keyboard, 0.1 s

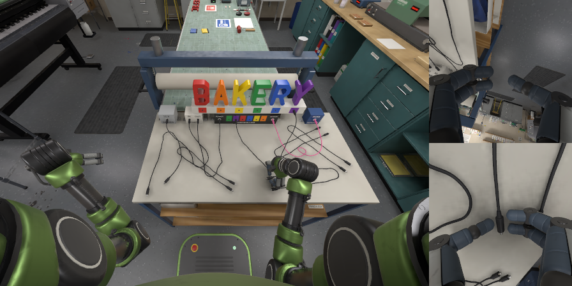R 270 737 308, -6 100 -2, 28 0 -96, 18, tips 0 -18 128, 12 17 129, -12 17 129. L -488 586 319, 12 87 48, -98 19 -10, 21, tips 0 20 130, 12 -18 131, -12 -18 131. Base. Head 0 55. Camera 739, 0 82 57, 100 0 0

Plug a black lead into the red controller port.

R> f1 z2 thumb 0 -3 2 index 0 2 1 middle 0 2 1 L> x1
